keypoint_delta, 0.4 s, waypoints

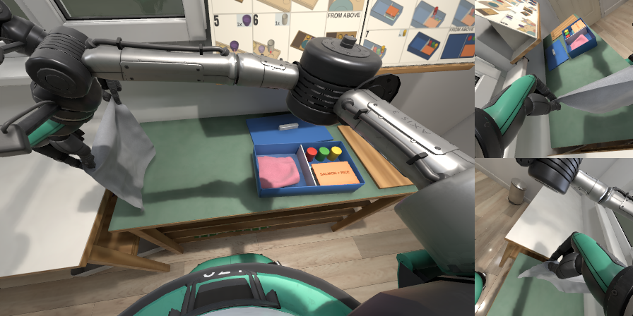R -307 290 192, -3 100 0, -100 -3 -1, 0, tips 13 39 124, 17 48 125, 6 45 63, -10 43 56, -22 42 51. L -339 294 411, 5 100 1, -95 5 -31, 0, tips 15 -40 126, 16 -52 126, 7 -45 63, -10 -43 56, -22 -42 51. Base. Head -8 49. Camera 567, 1 81 59, 100 -1 0

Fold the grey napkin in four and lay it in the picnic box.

R545527506500500499500500499t505519492i504481491m500500500r500500500l501499501 L546527507500501500500501499t502473490i505524489m500500500r500500500l500500500 B500500500 E499499
